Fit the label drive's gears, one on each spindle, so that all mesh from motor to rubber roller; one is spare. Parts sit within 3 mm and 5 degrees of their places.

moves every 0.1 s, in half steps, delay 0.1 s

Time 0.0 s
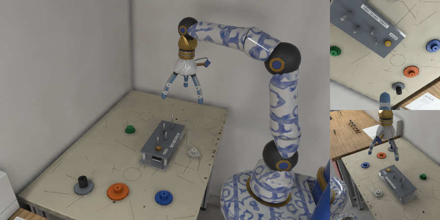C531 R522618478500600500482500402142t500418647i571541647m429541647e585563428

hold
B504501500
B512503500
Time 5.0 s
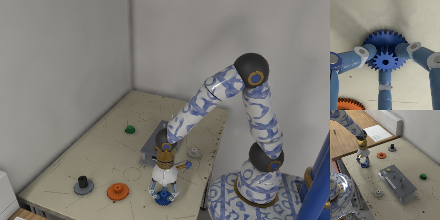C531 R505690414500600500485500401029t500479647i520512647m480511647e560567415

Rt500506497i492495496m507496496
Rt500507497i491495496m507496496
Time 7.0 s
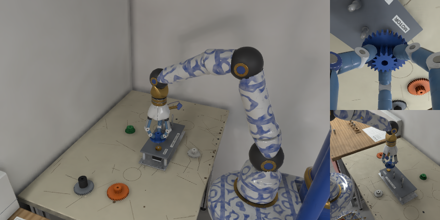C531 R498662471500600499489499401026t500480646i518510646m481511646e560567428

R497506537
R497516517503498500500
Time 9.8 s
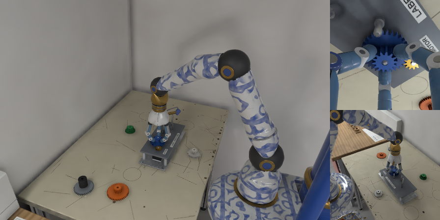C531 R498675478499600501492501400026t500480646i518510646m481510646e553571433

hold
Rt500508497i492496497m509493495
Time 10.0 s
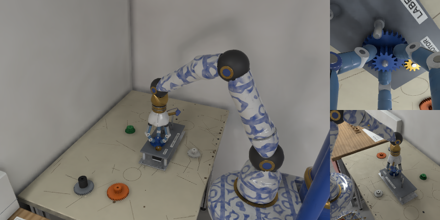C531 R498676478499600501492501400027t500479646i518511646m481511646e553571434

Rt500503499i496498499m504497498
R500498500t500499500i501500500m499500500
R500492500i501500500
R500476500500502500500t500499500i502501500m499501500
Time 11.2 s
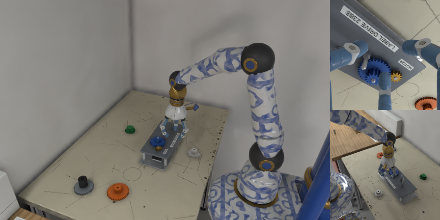C531 R518669478499600501481501402050t500467647i529516647m471516647e568564430

R596546500499514498500
R582542501499512498500
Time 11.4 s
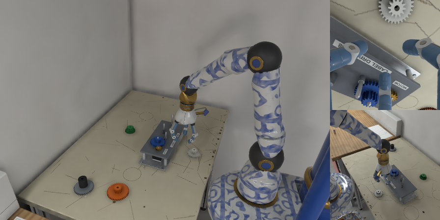C531 R531675478499600500474500403051t500467647i529517647m471517647e575563430

R563538499499508498500
R542532500500506497500
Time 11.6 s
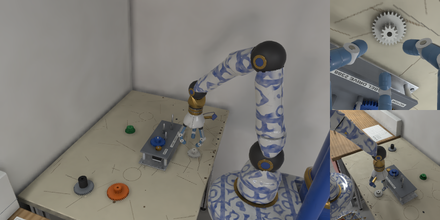C531 R538679478499600500471500404051t500467647i529517647m471517647e576562430

R523528501500506497500
R508516501
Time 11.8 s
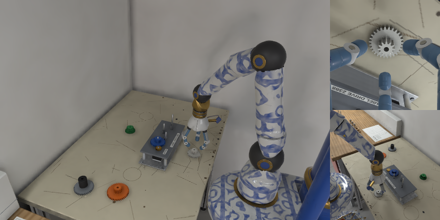C531 R541682478500600500469500405051t500467647i529517647m471517647e575563431

R502506499500500500500
hold
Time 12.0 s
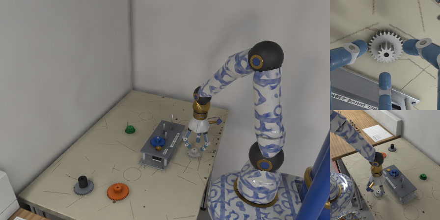C531 R541683478500600500468500405051t500467647i529517647m471517647e575563431

hold
R498498501
hold
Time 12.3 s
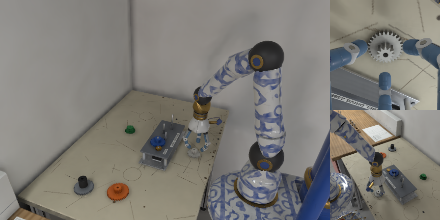C531 R541683478500600500469500405051t500467647i529517647m471517647e575563431

R497504500500508500500t500505500i496498500m504498500
R492516496500520500500
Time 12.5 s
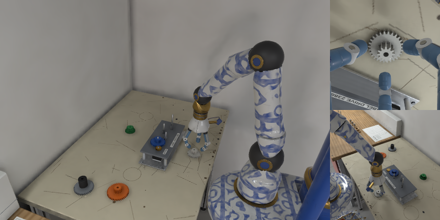C531 R541683478500600500467500406049t500468647i529516647m472516647e575563431

R489524495500528500500t500505500i496498500m504498500
R490528497500530500500t500505500i496498500m504498500
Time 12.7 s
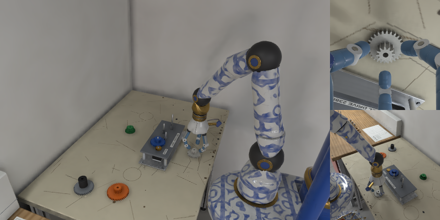C531 R540686478500600500458500409043t500472647i526515647m475515647e572564432

R494524499500524500500t500505500i496498500m504497500
R497518500500514500500t500505500i496497500m504497500
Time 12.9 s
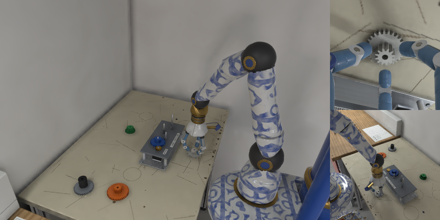C531 R539689478500600500449500414037t500475647i524514647m477514647e569564433

R500510500t500505500i496497500m504497500
Rt500505500i496497500m504498500
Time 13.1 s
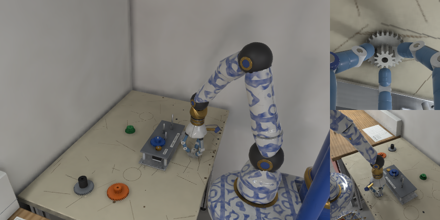C531 R539690478500600500447500415031t500478647i521512647m479512647e568565434

Rt500505500i496498500m505498500
R500500500t500505500i496498500m505498500
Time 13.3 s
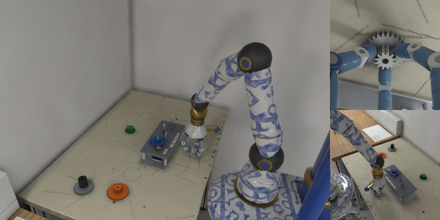C531 R539690478500600500447500415027t500480647i520511647m481511647e568565434

Rt500505500i496498500m504498500
Rt500502499i498499499m502498499
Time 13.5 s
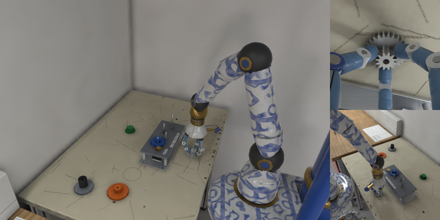C531 R539690478500600500447500415024t500482647i518511647m483510647e568565434

Rt500505497i494496496m506496496
Rt500508495i490494494m510494494
Ri489493494m511493494
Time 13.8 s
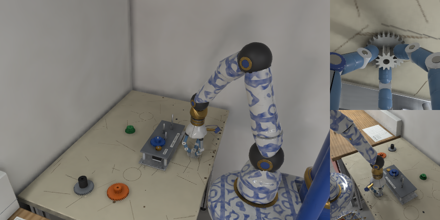C531 R539690478500600500447500415022t500482647i517510646m483510646e568565434

R500492500500502500500t500509496i490494495
R500474500500504500500i491494496
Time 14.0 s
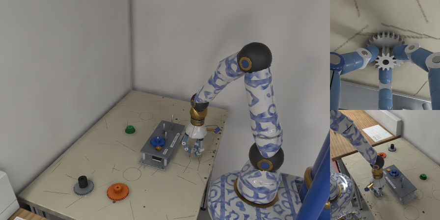C531 R539690478500600500447500415021t500483646i517510646m484510646e568565434

R493452500500506500500
R481430504500512500500
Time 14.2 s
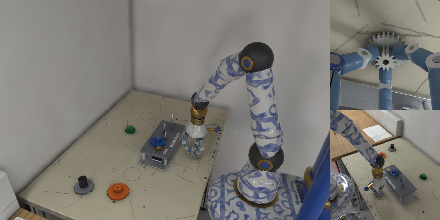C531 R539686478500600500445500416021t500483646i517510646m484510646e572563432

R464420508500518500500
R445422512500520500500
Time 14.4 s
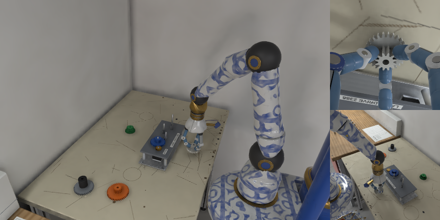C531 R537681478500600500443500418021t500483646i517510646m484510646e574563430

R430430516500520500500
R418438516499520498500
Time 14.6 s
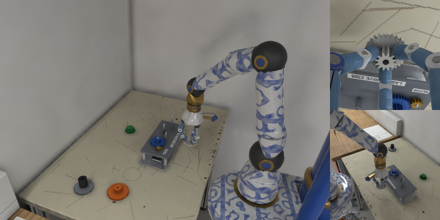C531 R530670480500600501435500424021t500483646i517510646m484510646e575562429

R417446518499520498500e448512503
R418456516500518500500
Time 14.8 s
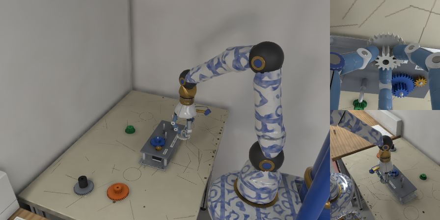C531 R522664481501600500430501429021t500483646i517510646m484510646e570564429

R429474514501516502500
R445494512501512502500m509493496
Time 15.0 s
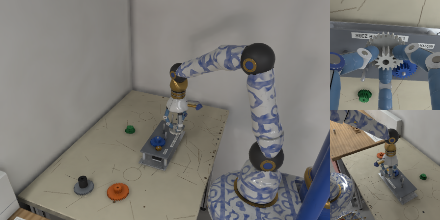C531 R515660483501600500427501432021t500483646i517510646m484510646e567564429

R463510510498508501500
R482520506498506501500
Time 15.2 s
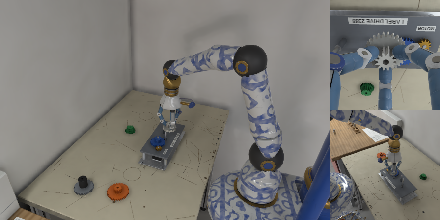C531 R508660484501600500423501436021t500483646i517510646m484510646e560567431

R494518502
hold
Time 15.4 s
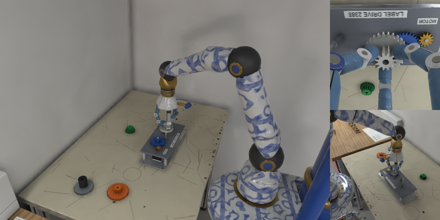C531 R507661485501600499422500438021t500483646i517510646m484510646e559567431

R500502500
hold
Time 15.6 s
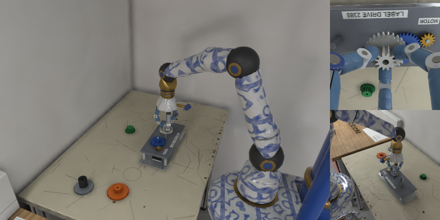C531 R507663485501600500422500438021t500483646i517510646m484510646e559568431

hold
R499502498503500500500
R499504498504498502500
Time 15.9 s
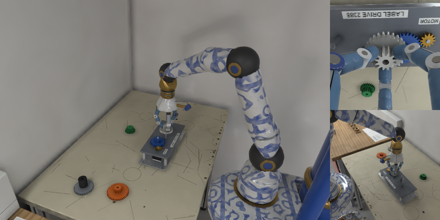C531 R507663485500600500422500438021t500483646i517510646m484510646e559568431

R499508498
R500510500
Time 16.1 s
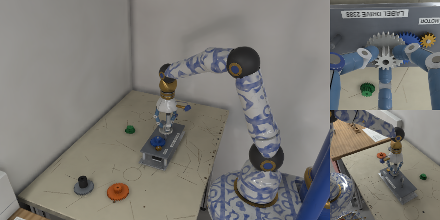C531 R506663484500600501422501437021t500483646i517510646m484510646e559567431

R500510500
R500510500
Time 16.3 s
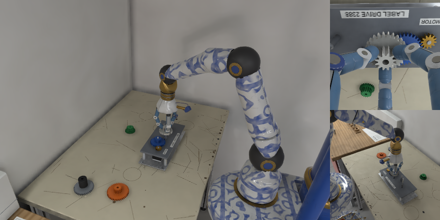C531 R506664484500600501422501437021t500483646i517510646m484510646e559568431

R500510500i492493496m509492495
R500512500
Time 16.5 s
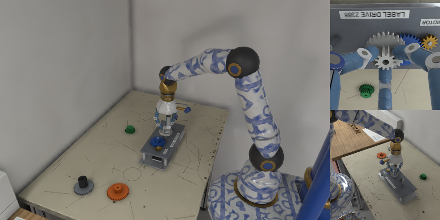C531 R506666484500600501422501437021t500483646i517510646m484510646e558568431

R500512500
R500512500
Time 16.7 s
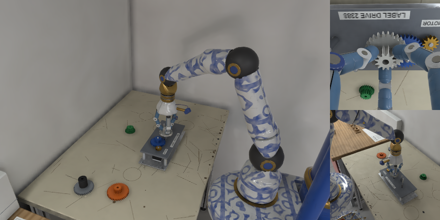C531 R506667484500600501422501437021t500482646i517509646m484509646e558568432

R500510500
R500510500
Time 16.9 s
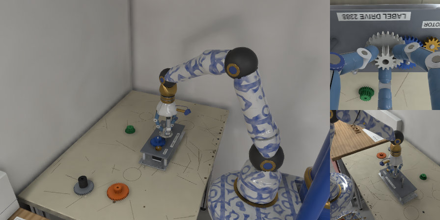C531 R507668484500600501422501437021t500482646i517509646m484509646e557568432

R500510500
R498510501
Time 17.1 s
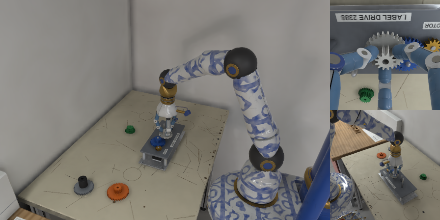C531 R507669484500600501422501437021t500482646i517509646m484509646e557569432

R498510501
R500510500
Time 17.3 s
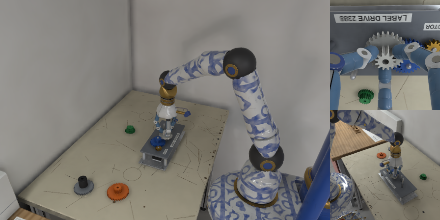C531 R506671484500600501422501437021t500482646i518509646m484509646e556569432

R500512500
R500512500
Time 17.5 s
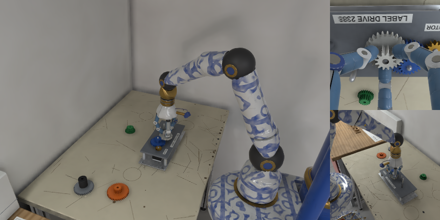C531 R506672484500600501422501437021t500482646i518509646m484509646e556569432

R500508500
hold
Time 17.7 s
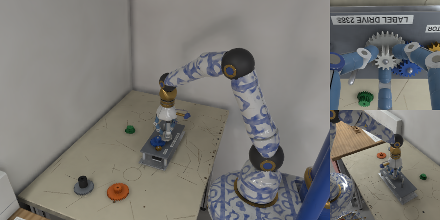C531 R506673484500600501422501437021t500482646i518509646m484509646e555569433

hold
Rt500505498i495497498m504496498
Rt500500499i500499500m501500500
R500498500t500499500i501500500m499500500
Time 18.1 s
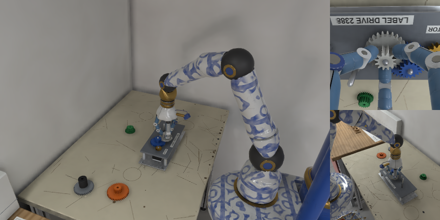C531 R506673484500600501422501437023t500481646i518509646m484509646e555569433

R500492500t500499500i502501500m499501500
R500478500500498500500t500498500i502501500m498501500
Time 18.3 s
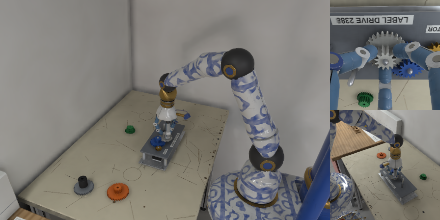C531 R506672484500600501422501437025t500480647i519509646m483510647e556569432

R499464498t500497500i502502500m497501500
R490458485500496500500t500491500i507505500m493504500
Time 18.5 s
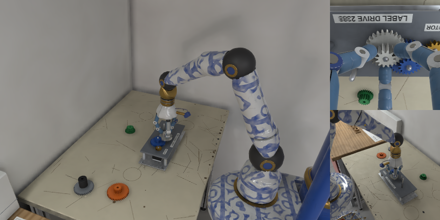C531 R506669484500600501423501437028t500479647i520510646m482511647e557568432

R479460471500492500500t500486500i511508500m488507500
R466478448500490500500i509506500
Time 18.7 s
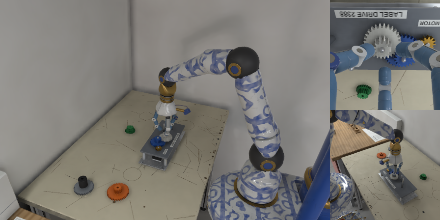C531 R505665482499600502424500435036t500474647i523512646m479512647e558568431

R454496429500488500500
R446514418499488498500
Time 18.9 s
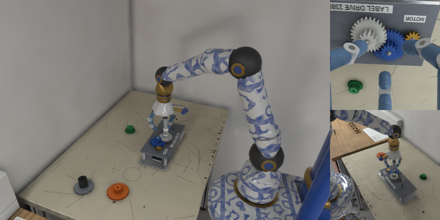C531 R501664476499600502426501432051t500466647i529517646m471516647e559567429

R444526415499488498500
R442530416498486501500
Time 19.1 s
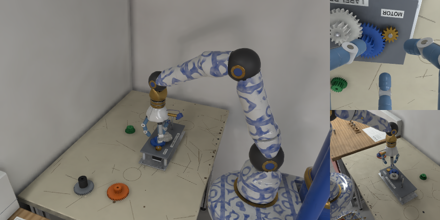C531 R494666465500600501430501428054t500465647i530517646m470517647e556568426

R444530415498486501500
R444530415498486501500e465518471
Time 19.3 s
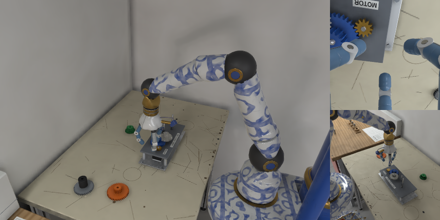C531 R489669458500600501433501425054t500465647i530517646m470517647e555569425

R444532415498486501500e461520469
R444530415498488501500
